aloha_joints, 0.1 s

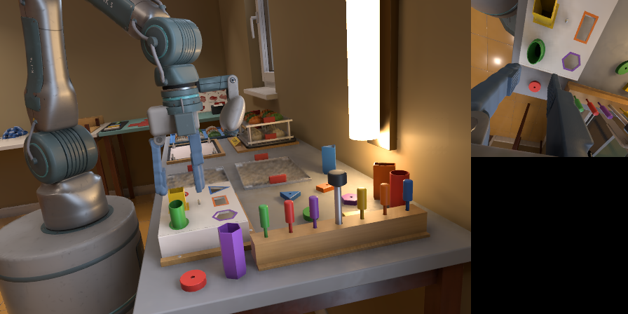R joints 50 6 121 0 52 49, 290 -314 138, 0 -1 -100, 99 -15 1, 50. Torso joints 106. Base. Camera 197 -886 336, 28 92 -26, 94 -32 -11
[0.878, 0.106, 2.111, -0.001, 0.915, 0.848, 0.55, 0.106, 0.000, 0.000, 0.000]

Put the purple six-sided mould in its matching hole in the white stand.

[0.904, 0.229, 1.943, -0.003, 0.967, 0.797, 0.56, 0.105, 0.000, 0.000, 0.000]
